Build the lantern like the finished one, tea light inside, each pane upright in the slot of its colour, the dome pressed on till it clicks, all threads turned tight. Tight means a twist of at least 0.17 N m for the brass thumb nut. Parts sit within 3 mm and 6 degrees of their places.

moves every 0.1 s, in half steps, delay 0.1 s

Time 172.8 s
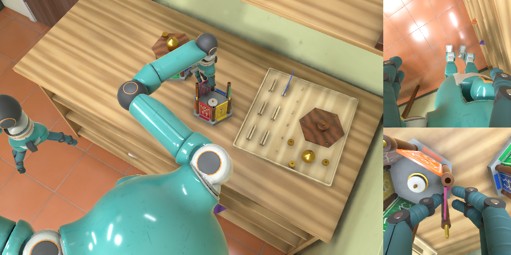C563 R505785445498600506446494584013t500484645i512515647m488514646e450726393 L396719344500600499588501547126t500575645i512426647m488426647e337685305

R500496500500512500500
R500498500
hold
hold
R500474500
R501448502500498500500
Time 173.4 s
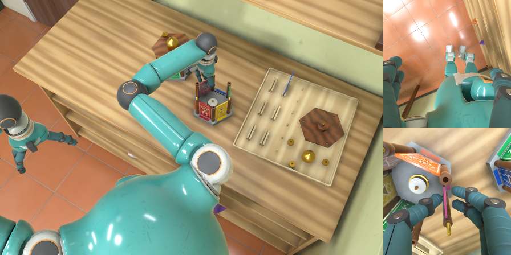C563 R505784445498600506451494587013t500484645i512515647m488514646e450724393 L396719344500600499588501547126t500575645i512426647m488426647e337685305

R510434501500488500500
R522434501497478499500
R545450502496470498500
R569474504496466498500e547474537
R590502503496460498500
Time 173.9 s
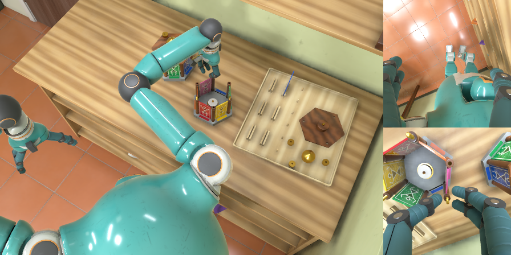C563 R512768446498600504436496577013t500484645i512515647m488514646e456716398 L396719344500600499588501547126t500575645i512426647m488426647e337685305

R606522503496454498500
R616538504496452498500
R620540504497454495500
R618532503498472497500
R617520502
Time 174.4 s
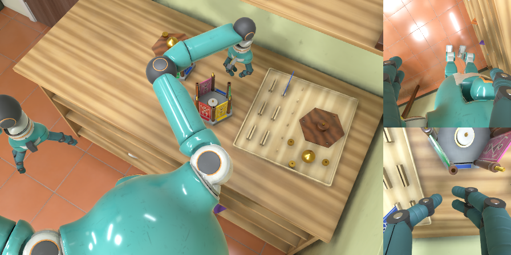C563 R545776447500600500410500544013t500484645i512515647m488514646e479719412 L396719344500600499588501547126t500575645i512426647m488426647e337685305

R622510503
R627504503502500499500
R629502504
R625500504
R599500503
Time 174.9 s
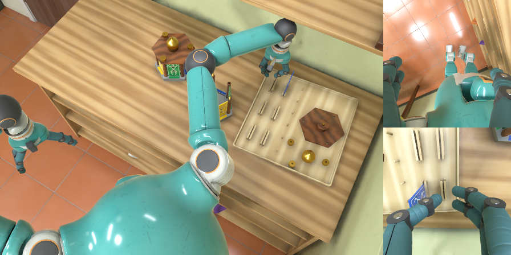C563 R576778448500600499410500544013t500484645i512515647m488514646e511721417 L396719344500600499588501547126t500575645i512426647m488426647e337685305

R567500500
R533500501
hold
hold
hold
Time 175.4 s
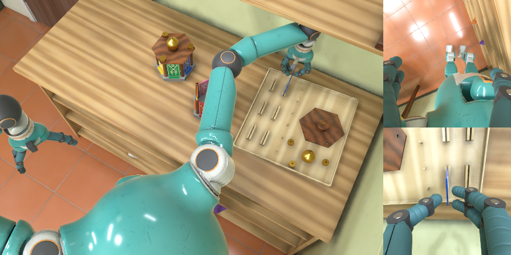C563 R588778448500600500410500544013t500484645i512515647m488514646e521721416 L396719344500600499588501547126t500575645i512426647m488426647e337685305

R500528500
R499552498
R499542498
hold
hold
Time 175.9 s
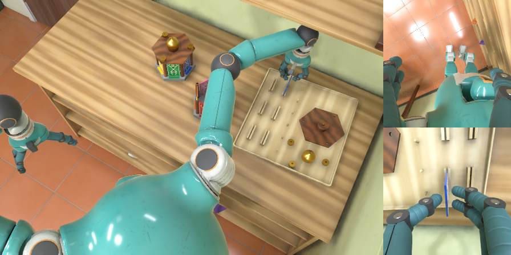C563 R588785448500600500410500544013t500484645i512515647m488514646e520725417 L396719344500600499588501547126t500575645i512426647m488426647e337685305

hold
R500500500t500503501i500496500m500496500
Rt500504501i500495500m500495500
Rt500504500i500495500m500495500
Rt500506500i500495500m500495500
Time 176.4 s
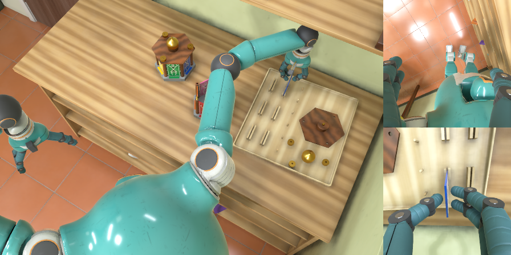C563 R588785448500600500410500544006t500487646i512511647m488511647e520725417 L396719344500600499588501547126t500575645i512426647m488426647e337685305

Rt500506500i500495500m500495500
Ri500495500m500495500
R500498500t500501499i500499499m500499499
R500482500t500509495i500493496m500493496
R498466501500498500500t500518490i500487493m500487493
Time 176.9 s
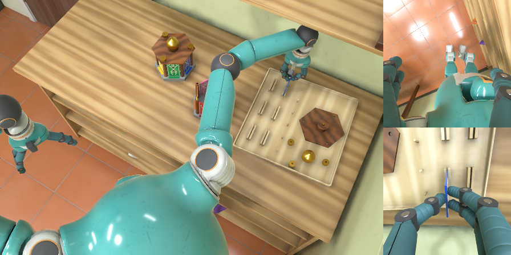C563 R588784448500600500410500544001t500490646i512508647m488508647e520725417 L396719344500600499588501547126t500575645i512426647m488426647e337685305

R491464501500488500500t500523487i500483491m500483491
R477472500500476500500t500521488i500484492
R444484503501458502500
R411494506499442503500
R387498505499432503500
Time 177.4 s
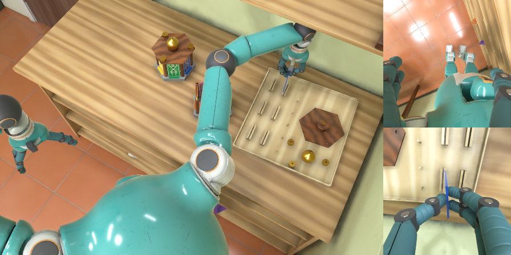C563 R577777449499600500401499515000t500493645i512507646m488507646e509720417 L396719344500600499588501547126t500575645i512426647m488426647e337685305

R377500504499426503500e392484493
R375500503499422503500
R375498503498422504500
R386490504498428504500
R396482505498432504500
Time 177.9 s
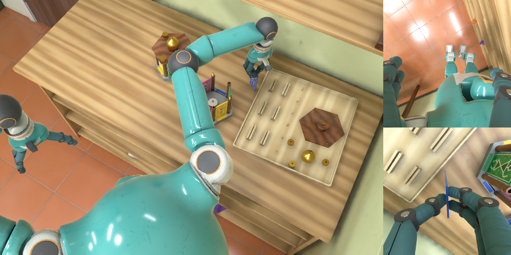C563 R546777449497600499412497453000t500493645i512507646m488507646e481717412 L396719344500600499588501547126t500575645i512426647m488426647e337685305

R404476505498438504500
R411480503497442502500
R438500501498456501500
R466520501498470501500
R489534502498486501500
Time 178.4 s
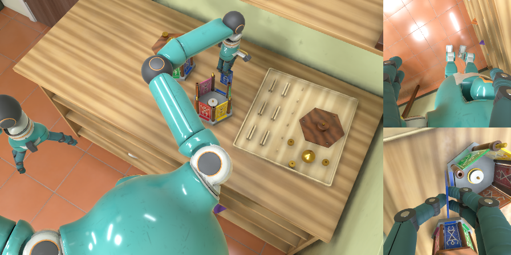C563 R525774450497600495446494416000t500493645i512507646m488507646e467715406 L396719344500600499588501547126t500575645i512426647m488426647e337686305

R498536501
R500524500
hold
hold
hold
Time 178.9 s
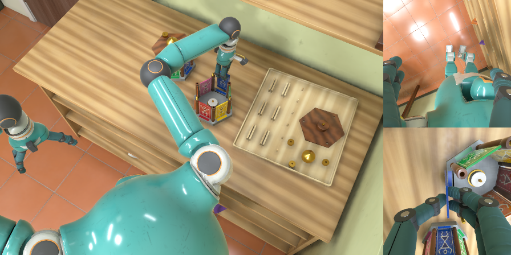C563 R524780450497600494449494414000t500493645i512507646m488507646e467718406 L396719344500600499588501547126t500575645i512426647m488426647e337685305

hold
R500500496
R498502492502498499500
R494502490
R492500491503498501500
R495500491503500501500
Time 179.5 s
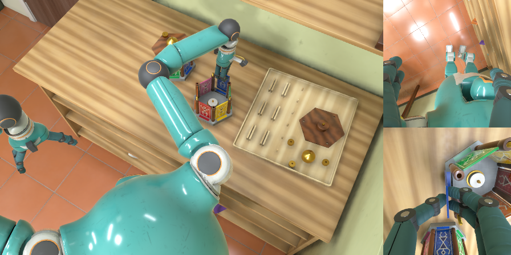C563 R523780448497600495450495414000t500493645i512507646m488507646e465718405 L396719344500600499588501547126t500575645i512426647m488426647e337686305

R495500491502500499500
R495502491
R495500491
R494500490
R495502491
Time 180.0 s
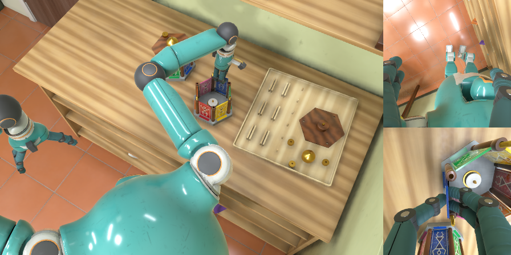C563 R522780446498600497450496414000t500493645i512507646m488507646e463718403 L396719344500600499588501547126t500575645i512426647m488426647e337686305

R497504495
R499508498
R500510500
R500510500
R500510500500498500500
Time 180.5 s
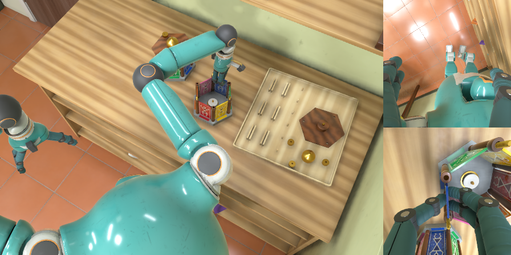C563 R521782445498600497450496414000t500493645i512507646m488507646e462719403 L396719344500600499588501547126t500575645i512426647m488426647e337686305

R500510500500496500500
R500508500500494500500
R500508500500492500500
R500508500500492500500
R500506500500492500500
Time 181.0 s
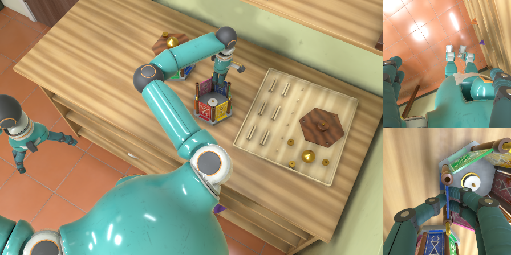C563 R521784445498600496454496411000t500493645i512507646m488506646e462720403 L396719344500600499588501547126t500575645i512426647m488426647e337686305

R500504500
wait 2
Rt500510495i500491496m500492496
Rt500499500i500499500m500499500
Rt500498500i500501500m500501500
Rt500498500i500503500m500503500
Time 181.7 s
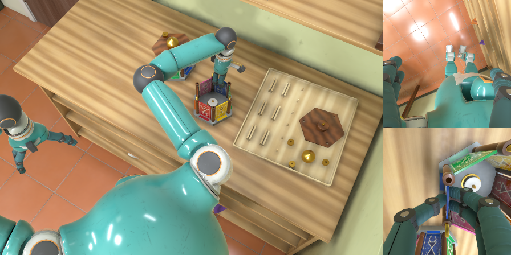C563 R521785445498600496457496410000t500491645i512509646m488507646e462720403 L396719344500600499588501547126t500575645i512426647m488426647e337686305

Rt500497500i500504500m500504500
Rt500495500i500505500m500506500
Rt500495500
Ri500503500m500504500
Rm500503501
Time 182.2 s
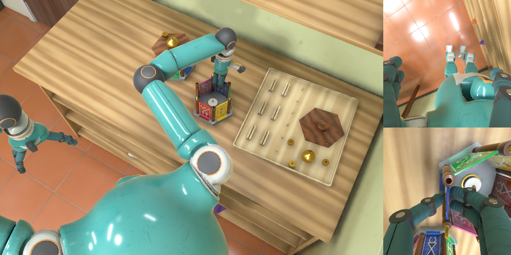C563 R521785445498600496457496410011t500485645i512514646m488513646e462720403 L396719344500600499588501547126t500575645i512426647m488426647e337686305

hold
R500498500500504500500t500499501
R500496500500512500500e500490500
R500496500500514500500
R500498500500508500500
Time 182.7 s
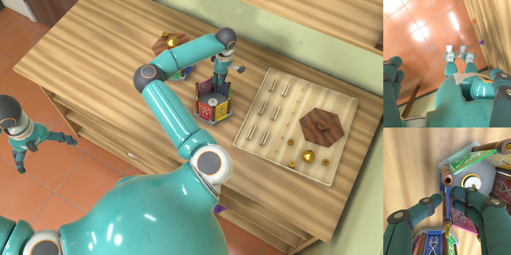C563 R521784445498600497452496412014t500484646i512515646m488515647e462719403 L396719344500600499588501547126t500575645i512426647m488426647e337686305

hold
hold
hold
R500478500t500492500i500508500m500508500
R502456499t500484500i500517500m500517500
R510448497500504500500t500484500i500517501m500517500
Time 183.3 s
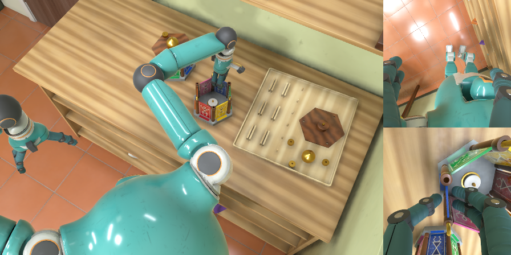C563 R521780445497600497450496413026t500477646i512521646m488521647e462717403 L396719344500600499588501547126t500575645i512426647m488426647e337686305

R526456489500506500500i500512500
R558472476502510499500m500505500
R587490463502516499500
R607508457501520497500
R616520453501520497500
